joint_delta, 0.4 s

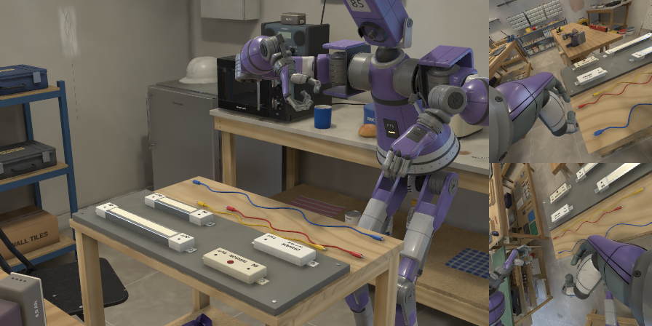R joints 115 53 -66 120 -71 63 -65, 418 -5 318, -32 91 -28, 65 -1 -76, 12, tips 18 28 107, 18 66 107, 7 44 75, -10 40 67. L joints 101 81 -66 110 83 -58 38, 514 319 188, 2 -29 -96, -100 -4 -1, 12, tips 17 -28 106, 18 -66 108, 6 -43 74, -10 -40 66. Torso joints 418. Base. Camera 1757 1114 689, -65 -69 -31, -72 69 -1

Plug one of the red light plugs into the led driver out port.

R482418442471670310856500t500500500i500500500m500500501r500500500 L498500498500499502500501t500500500i499500499m500500500r500501500 T501
